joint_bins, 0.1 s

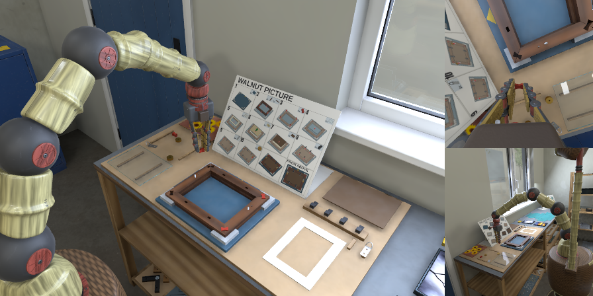R joints -10 24 24 75 1 57 121, 682 117 871, 1 1 -100, -93 37 0, 19. Torso joints 80. Camera -37 -628 1597, 61 54 -58, 66 -75 -2

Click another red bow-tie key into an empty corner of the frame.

133 123 130 134 128 126 141 18 128
